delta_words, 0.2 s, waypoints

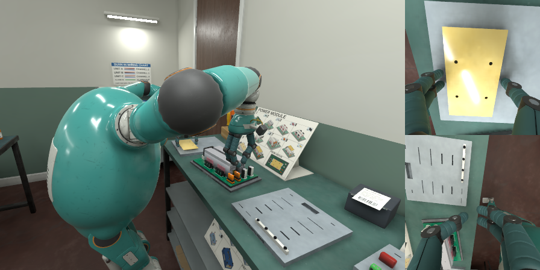R 120 260 557, 0 100 1, -83 0 -55, 15, tips 0 -16 145, 12 15 147, -12 15 146. L -87 449 1198, -1 100 0, 94 1 35, 104, tips 0 61 145, 12 -60 147, -12 -60 147. Base. Camera 482, 1 31 95, 100 -2 0

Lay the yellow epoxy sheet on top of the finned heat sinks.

R right 0t500500500i500499500m500499500 L right 0 close 9t500496500i500505500m500505500 B500500500
